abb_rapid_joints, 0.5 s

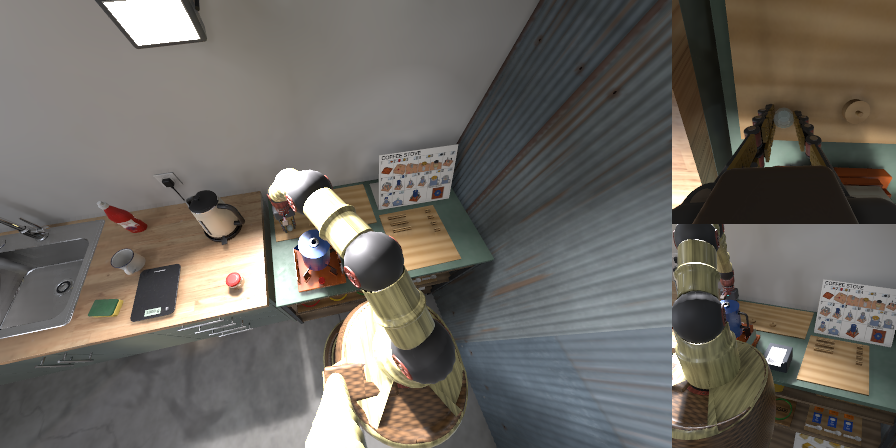R joints -31 54 30 57 0 38 20, 635 363 889, 0 0 -100, 19 -98 0, 30. Torso joints 424. Base. Camera 48 191 1898, 50 -6 -87, -11 -99 0
MoveAbsJ [-30.9,54.1,30.0,57.3,0.1,38.4,19.8], vmax, fine, tool0;
g_MoveTo 29.6;
Set_torso [424.3];
Set_base [0.0,0.0,0.0];

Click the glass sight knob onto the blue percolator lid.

MoveAbsJ [-30.9,52.4,30.0,58.4,0.1,39.1,19.8], vmax, fine, tool0;
g_MoveTo 0.5;
